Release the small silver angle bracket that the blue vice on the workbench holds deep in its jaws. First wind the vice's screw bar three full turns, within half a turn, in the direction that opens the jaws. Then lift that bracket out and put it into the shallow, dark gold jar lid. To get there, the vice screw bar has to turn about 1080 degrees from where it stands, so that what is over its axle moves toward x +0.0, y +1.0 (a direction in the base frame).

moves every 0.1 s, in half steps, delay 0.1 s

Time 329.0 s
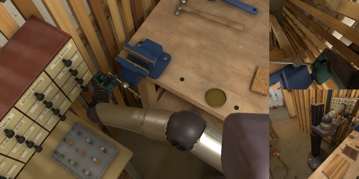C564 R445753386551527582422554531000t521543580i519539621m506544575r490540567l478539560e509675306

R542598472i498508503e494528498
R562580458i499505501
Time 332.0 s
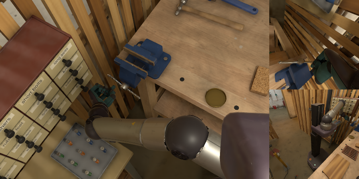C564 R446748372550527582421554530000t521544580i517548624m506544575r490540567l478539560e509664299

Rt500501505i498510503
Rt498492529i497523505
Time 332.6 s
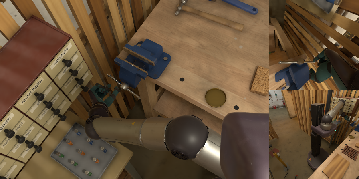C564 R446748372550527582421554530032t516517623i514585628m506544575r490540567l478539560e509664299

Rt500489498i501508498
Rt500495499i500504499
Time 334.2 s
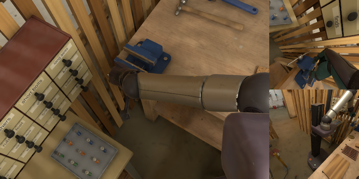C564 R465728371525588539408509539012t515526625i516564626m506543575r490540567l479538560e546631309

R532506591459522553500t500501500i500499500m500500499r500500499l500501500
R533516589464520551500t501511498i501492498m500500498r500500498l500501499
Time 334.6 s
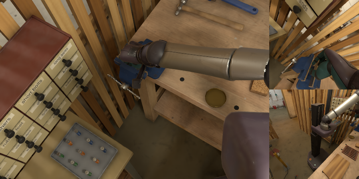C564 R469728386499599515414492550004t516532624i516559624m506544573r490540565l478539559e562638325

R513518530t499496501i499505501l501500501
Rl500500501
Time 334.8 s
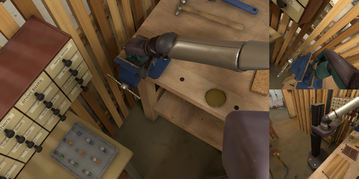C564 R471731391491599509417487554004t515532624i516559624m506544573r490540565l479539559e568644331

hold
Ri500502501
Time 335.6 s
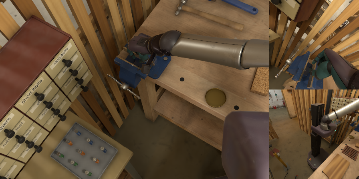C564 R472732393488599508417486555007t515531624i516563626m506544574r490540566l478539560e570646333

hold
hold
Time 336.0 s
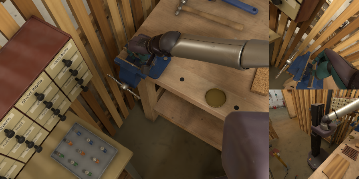C564 R472732393488599508417486555007t515531624i516563626m506544574r490540566l478539560e569646333

R500542500
R500544500
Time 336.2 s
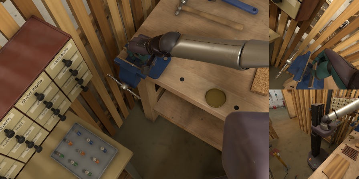C564 R471734393488599508417486555007t515531624i516563626m506544574r490540566l478539560e569647333

R501544498
R501542496
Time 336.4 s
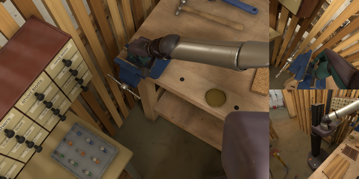C564 R471738393488599508417486555007t515531624i516563626m506544574r490540566l478539560e568648334

R502540494500500500500
R500532494
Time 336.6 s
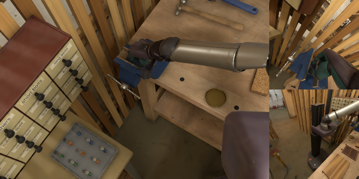C564 R471742393489599508417486555007t515531624i516563626m506544574r490540566l478539560e567650335

R500528494
R499520496
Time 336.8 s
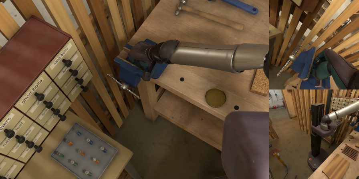C564 R471745393488599508417486555007t515531624i516563626m506544574r490540566l478539560e566651336

hold
hold
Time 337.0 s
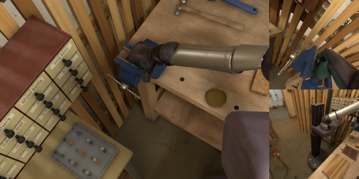C564 R471747393488599508417486555007t515531624i516563626m506544574r490540566l478539560e565652336

hold
Rt500504500i500494500
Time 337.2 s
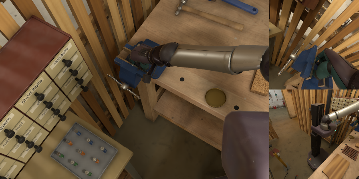C564 R471748393488599508417486555007t515531624i516563626m506544574r490540566l478539560e565652336

hold
Rt500504500i500494500
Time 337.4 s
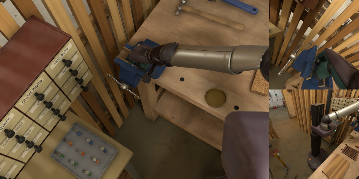C564 R471748393488599508417486555006t515531624i516562626m506544574r490540566l478539560e565652336

Rt500504500i501494499
Ri501494499
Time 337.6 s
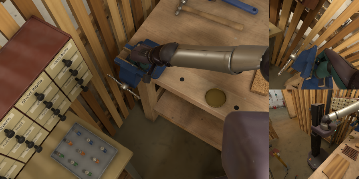C564 R471748393488599508417486555001t515534624i516557626m506544574r490540566l478539560e565652336

Rt500504500i501494499
Rt500504500i500497500
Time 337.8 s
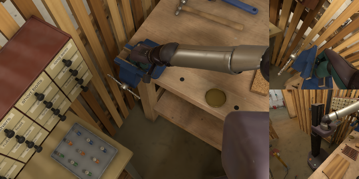C564 R471748393488599508417486555000t515536624i516554625m506544574r490540566l478539560e565652336

Rt500501500i500499500
Rt500505498i501495498m500500498r500500498l500500498
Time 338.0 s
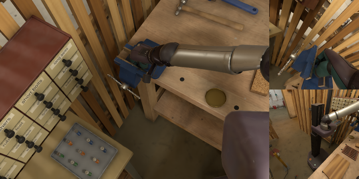C564 R471748393488599508417486555000t515537625i516553626m506544574r490540566l478539560e565652336

Ri501494497m500500497r500500497
Rt500507498i501493498m500500497l501500497
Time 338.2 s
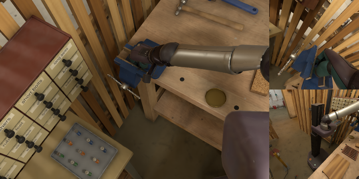C564 R471748393488599508417486555000t515538624i516553626m506544574r490540566l478539559e565652336

R499498496500500500500t501504499i501496499m500500497r500500497
R501498498m500500497l501501498
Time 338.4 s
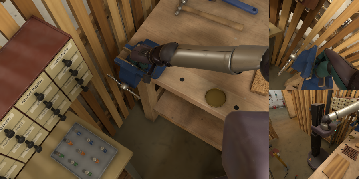C564 R471748393488599508417486555000t515538624i517552625m506544572r490540564l478539558e565652336

R502496501i501495498m500500497r500501498l500501498
R505494503
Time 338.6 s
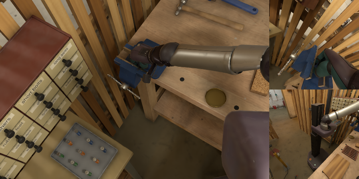C564 R471748393488599507417486555000t515538624i517552626m506544570r490540562l479540556e565652336

R507492506500506500500
R508490508500512500500
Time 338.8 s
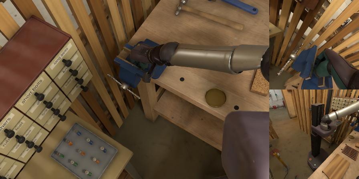C564 R471748393488599507417486555000t515538624i517552625m506544568r490541561l479540555e565653336

R508484508500516500500
R508476508500516500500
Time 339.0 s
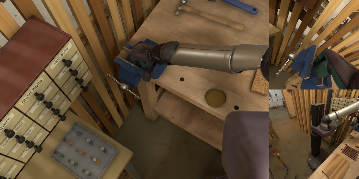C564 R472747394489599507419486557000t515538624i517552625m506544568r490541561l479540555e564652335

R508464508500512500500
R507452506
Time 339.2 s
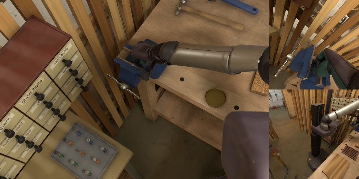C564 R473746395489599508422487561000t515538624i517552625m506544568r490541561l479540555e562649333

R505438503e520480493
R506424500e527476491
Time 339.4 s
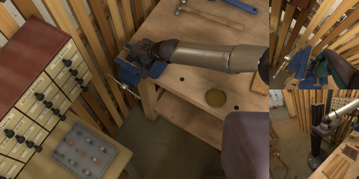C564 R473742396489599508423486563000t515538624i517552625m506544568r490541561l479540555e562647332

R514408493e537464485
R531402485e548454475
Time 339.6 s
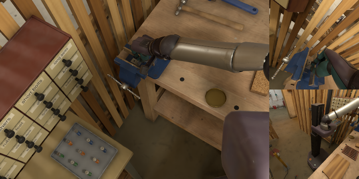C564 R474736396489599508424486563000t515538624i517552625m506544568r490541561l479540555e565645331

R561422470e564446467
R593454460e578446462
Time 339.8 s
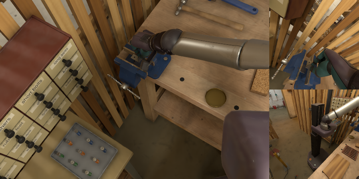C564 R475728396489599508424486563000t515538624i517552625m506544568r490541561l479540555e568641329

R614484451e587450461
R621496449t501505499i501495499r500501499e591456460
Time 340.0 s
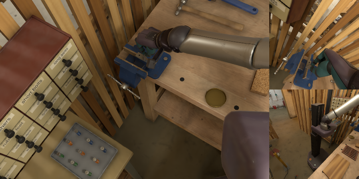C564 R482723393489599509424486563000t515538624i517552625m506544568r490541561l479540555e575636326

R621502447t501506498i501494498m500500499l500500499e593464460
R621504447t501507498i501493498m500500498r500501498e594472458
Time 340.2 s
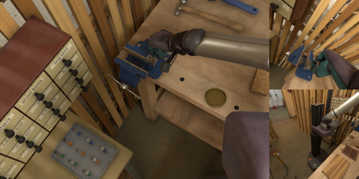C564 R492722389489599509424486563000t515538624i517552625m506544568r490541561l479540555e582631322

R621504447t501508498i501492497m500501498r500501498l500501498e598478457
R621504449t501509497i501491497m500501498r500501497e601486454
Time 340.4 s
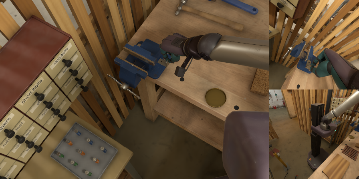C564 R503723384489599509424486563000t515538624i517552625m506544567r490542560l478540554e590628318

R621504449m500501498l500501498e605492453
R621506449m500500497r500501498e608500450
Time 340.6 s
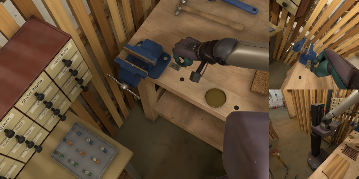C564 R513723380489599509424486563000t515538624i517552625m506545566r490542558l478541553e599626314

R621512449m500500498l500500499e611510448
R618524450e608520451
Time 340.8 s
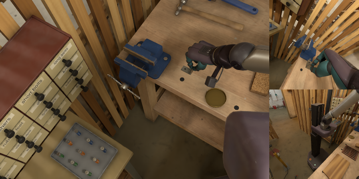C564 R523724376489599509424486563000t515538624i517552626m506545564r490543557l478542552e608626309

R609546454e594528464
R595568459e575534482
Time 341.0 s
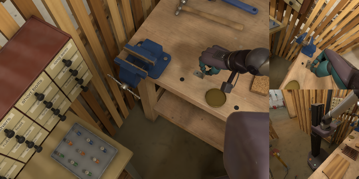C564 R536726371489599509424486563000t515538624i517552626m506545563r490543557l478541552e621628303

R573592465t501507498i501493497
R552606474t501504499i501496499m500500501r500499500
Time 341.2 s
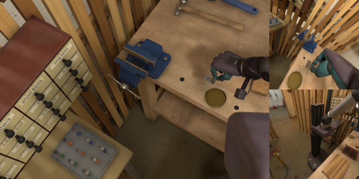C564 R543730368489599509424486563000t515538624i517552626m506545563r490543557l478541552e624630302

R531610483m500500503r500499502l501499501
R515606489m500499503r500499503l501499502
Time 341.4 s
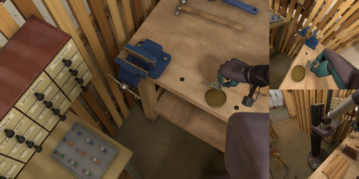C564 R548739366489599508424486563000t515538624i517552626m506545563r490543557l478541552e627633304

R505588495m500499503
R503566497t501506498i500495498
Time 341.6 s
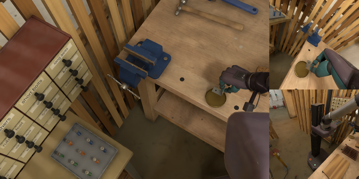C564 R549749365489599508424486563000t515538624i517552626m506544566r490542558l478541553e625636310

R502538499t501507498i500494498
Rt501505499i500496499
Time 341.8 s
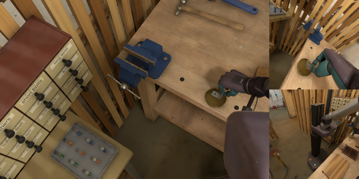C564 R549756365489599508424486563000t515538624i517552626m506544567r490542559l479540554e623639315

R501504496l500500501
hold
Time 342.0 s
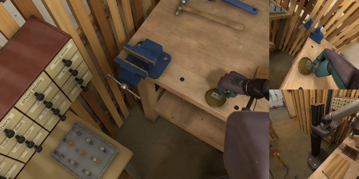C564 R550758365489599508424486563000t515538624i516552626m506544567r490542559l479540554e622640316

hold
R501506498
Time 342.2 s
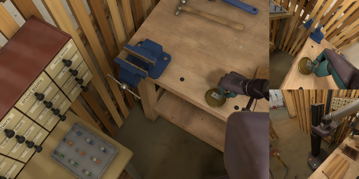C564 R550758365489599508424486563000t515537625i517551626m506544567r490542560l478540554e622639316

R501514498
R501520498
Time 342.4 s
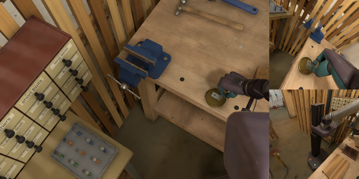C564 R550758365489599508424486563000t515537625i517551626m506544567r490542560l478540554e622640317

R499520498
R501516498
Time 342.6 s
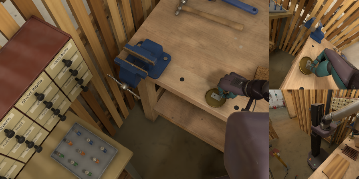C564 R550760365489599508424487563000t515537625i517551626m506544567r490542560l478540554e621641318

R501512498
R501506498
